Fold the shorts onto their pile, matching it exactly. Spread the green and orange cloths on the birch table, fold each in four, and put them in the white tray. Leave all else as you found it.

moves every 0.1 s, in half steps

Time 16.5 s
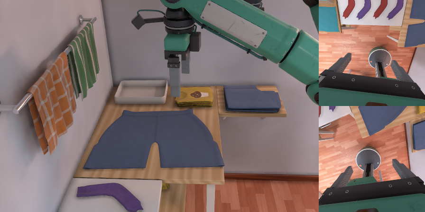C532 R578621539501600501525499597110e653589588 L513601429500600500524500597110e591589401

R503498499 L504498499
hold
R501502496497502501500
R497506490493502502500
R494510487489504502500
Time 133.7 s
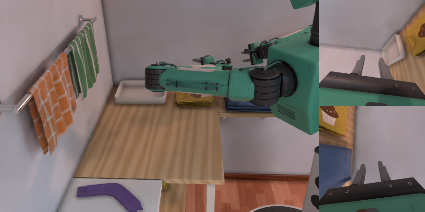C532 R608698688459545579487411543034e718655673 L539688647446517582509599485038e495655548

R464462489533486510500
R465462490531486509504
R464460489533486510500e475500506
R467462490531488509500
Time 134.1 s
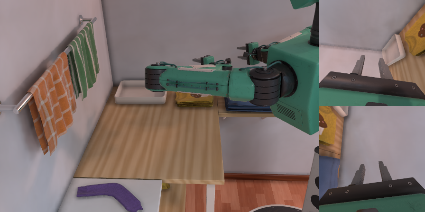C532 R601690687448523583490403520038e714656674 L539688647446517582509599485038e495655548

R479476492519492505500
R493492495
hold
hold
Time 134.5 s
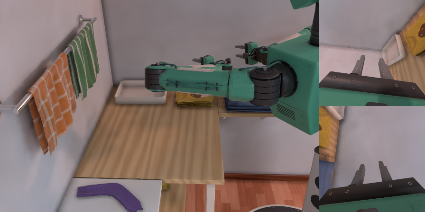C532 R599688686446517582491402515038e712656675 L539688647446517582509599485038e495655548

R501498498
hold
B501499505
B502497514
B503495526
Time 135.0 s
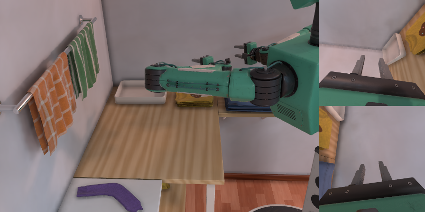C532 R597688686444517581490402515038e710656676 L537688645444517581509599486038e495655546

B504493536
B505491545
B506489554
B508487563
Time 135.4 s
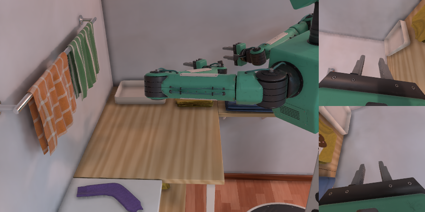C532 R578688682435517574489402513038e692656687 L524688634434517574511599487038e496655530

B509486568
B509485574
B509484579
B510484581
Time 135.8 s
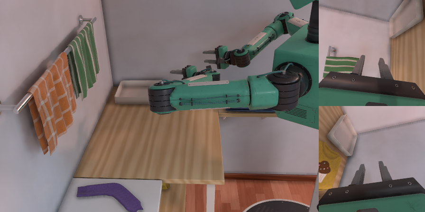C532 R550688670420518558486402511038e660656699 L507688612420517558514599489038e502655504

B511484582
B510484581
B510484580
B510484577
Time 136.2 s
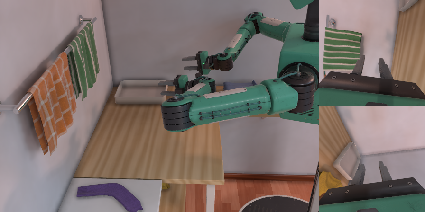C532 R522688650409518537484402507038e622656704 L494688583409517537516599493038e515655477

B509485572
B508487566
B507489558
B506490550
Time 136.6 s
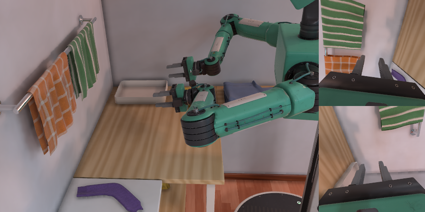C532 R503688629403518519483402504038e590656702 L489688558403517519517599496038e530655458

B504492541
B503493531
B502496520
B502498510
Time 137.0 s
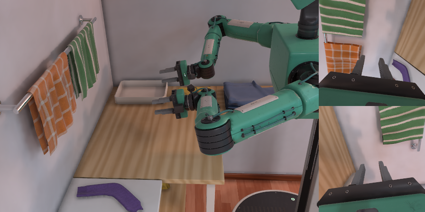C532 R496688617402517510483402502038e576656698 L489688546402517510517599498038e539655450

hold
hold
hold
hold
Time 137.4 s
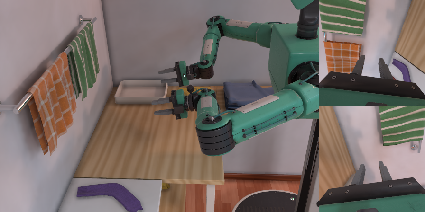C532 R495688617402518509483402502038e575656698 L488688545402517509517599498038e539655450

hold
hold
Re500504500 Le499504497
R503496499e500508500 L503496499e499506497
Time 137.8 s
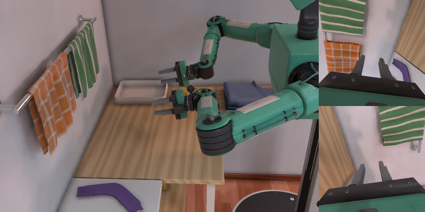C532 R495688617402518509483402502038e575657698 L488688545402517509517599498038e539655450

Re499510502 Le501510496
Re501512503 Le501512498
Re501514503 Le501514498
Re501516503 Le501514498
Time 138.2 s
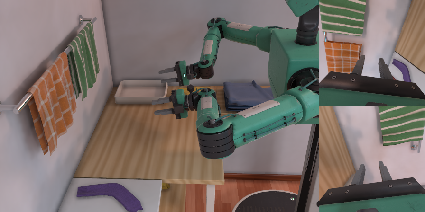C532 R495688617402518509482402502038e575659699 L488688545402517509517599498038e539657449

Re501518503 Le501516496
Re501518503 Le501516498
Re499520502 Le501520498
Re502518501 Le503518499
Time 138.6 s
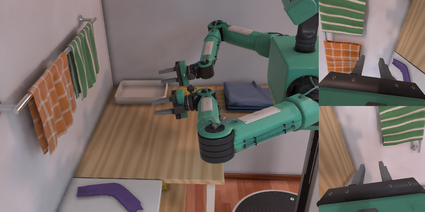C532 R495688617402517509483402502038e576663699 L488688545402517509517599498038e539661448

Re502520501 Le503518497
Re502522501 Le503522497
Re502524501 L503498499e503522497
Re502522501 Le503522497
